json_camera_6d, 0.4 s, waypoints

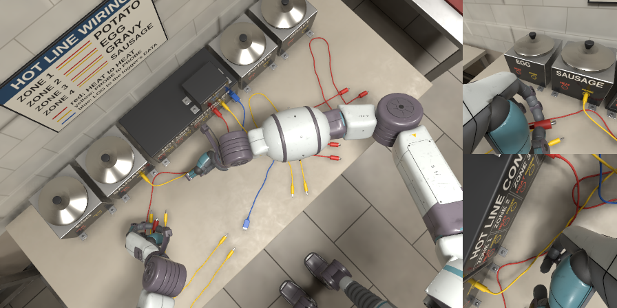R -131 70 1180, -74 57 36, 29 -21 93, 12, tips 24 35 133, 26 81 135, 9 54 93. L -231 227 1103, 20 -21 96, 98 2 -20, 1, tips 25 -42 133, 32 -70 136, 9 -56 78. Base. Camera 1260, -2 -17 -98
{"right": {"position": [-0.131, 0.070, 1.180], "rotation": [-0.606, -0.796, 0.007, 0.291, -0.214, 0.932], "gripper": 0.012, "thumb": [0.024, 0.035, 0.133], "index": [0.026, 0.081, 0.135], "middle": [0.009, 0.054, 0.093]}, "left": {"position": [-0.231, 0.227, 1.103], "rotation": [-0.020, -0.977, -0.211, 0.980, 0.023, -0.198], "gripper": 0.001, "thumb": [0.025, -0.042, 0.133], "index": [0.032, -0.070, 0.136], "middle": [0.009, -0.056, 0.078]}, "base": [0.000, 0.000, 0.000]}

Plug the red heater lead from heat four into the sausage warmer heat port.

{"right": {"position": [-0.131, 0.070, 1.180], "rotation": [-0.606, -0.795, 0.007, 0.291, -0.213, 0.932], "gripper": 0.012, "thumb": [0.024, 0.035, 0.133], "index": [0.026, 0.081, 0.135], "middle": [0.009, 0.054, 0.092]}, "left": {"position": [-0.267, 0.195, 1.136], "rotation": [-0.462, -0.866, -0.192, 0.881, -0.422, -0.215], "gripper": 0.000, "thumb": [0.028, -0.061, 0.122], "index": [0.031, -0.053, 0.125], "middle": [0.009, -0.056, 0.077]}, "base": [0.000, 0.000, 0.000]}
